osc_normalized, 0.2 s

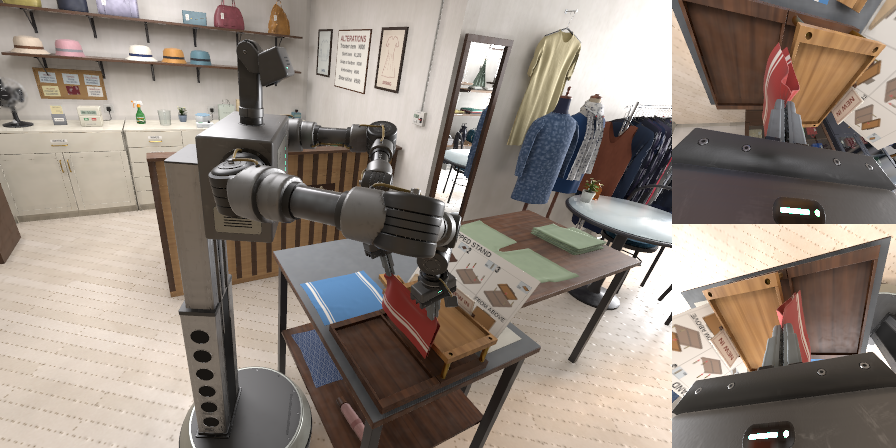R 572 -247 249, 22 12 -97, -87 -41 -25, 3. L 485 -65 254, 35 -18 -92, 87 41 26, 2. Base. Camera 242 -942 854, 6 89 -45, 100 -2 8

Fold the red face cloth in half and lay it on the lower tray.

[0.004, 0.004, -0.193, 0.000, 0.000, 0.000, 0.91, -0.001, -0.003, -0.193, 0.000, 0.000, 0.000, 0.91, 0.000, 0.000, 0.000]
